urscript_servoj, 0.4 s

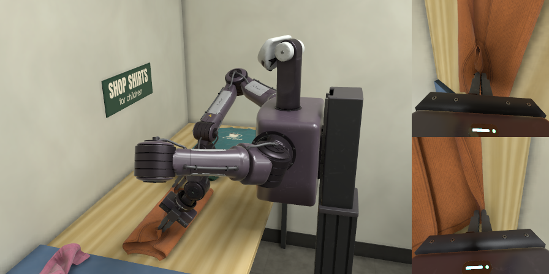R joints 110 38 -127 123 -54 -37 77, 505 -146 808, 61 0 -79, 79 1 61, 5. L joints 109 42 -124 137 -65 -43 90, 428 153 816, 61 0 -79, -79 0 -61, 3. Torso joints 613. Base. Camera -88 1159 1539, 31 -89 -35, -95 -32 -4
servoj([1.9211, 0.6597, -2.2195, 2.1405, -0.9354, -0.6380, 1.3411]) # right
rq_move(244) # right
servoj([1.8993, 0.7247, -2.1687, 2.3934, -1.1359, -0.7580, 1.5701]) # left
rq_move(248) # left
set_torso([0.613])
set_base([0.000, 0.000, 0.0000])

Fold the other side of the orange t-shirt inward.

servoj([1.9198, 0.6590, -2.2200, 2.1393, -0.9343, -0.6385, 1.3402]) # right
rq_move(241) # right
servoj([1.8955, 0.7180, -2.1663, 2.3884, -1.1365, -0.7577, 1.5728]) # left
rq_move(255) # left
